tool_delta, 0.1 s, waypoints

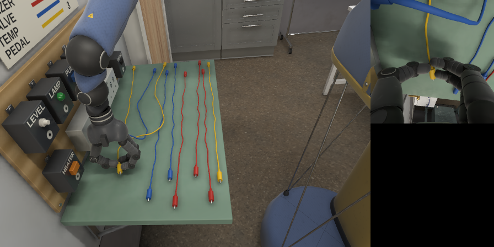R -258 584 463, 1 99 -11, 100 0 10, 3, tips 0 -15 158, 15 4 159, -15 16 160. Base. Camera 1410, -6 67 74, 100 9 0

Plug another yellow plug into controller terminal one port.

R500500500500500500497t500507496i500495497m500492496 B500500500
